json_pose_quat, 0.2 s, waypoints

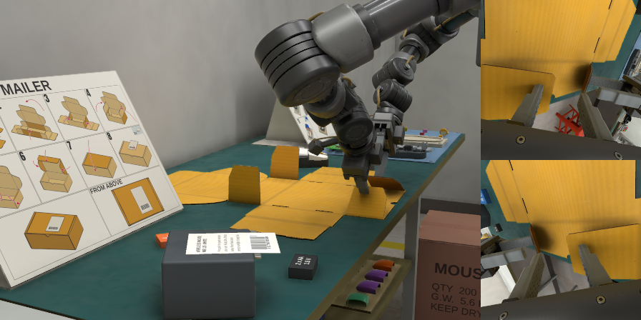R 343 -111 70, 2 71 -71, -2 -71 -71, 50. L 345 -2 70, -3 -71 -71, -2 -71 71, 50. Base. Camera 86 1289 379, 39 -90 -20, -92 -39 -1
{"right": {"position": [0.343, -0.111, 0.070], "rotation": [0.383, -0.924, 0.015, -0.004], "gripper": 0.050}, "left": {"position": [0.345, -0.002, 0.070], "rotation": [0.383, 0.924, -0.017, -0.008], "gripper": 0.050}, "base": [0.000, 0.000, 0.000]}

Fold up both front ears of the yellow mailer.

{"right": {"position": [0.342, -0.102, 0.053], "rotation": [0.382, -0.924, 0.015, -0.004]}, "left": {"position": [0.345, -0.011, 0.053], "rotation": [0.383, 0.924, -0.016, -0.008]}}
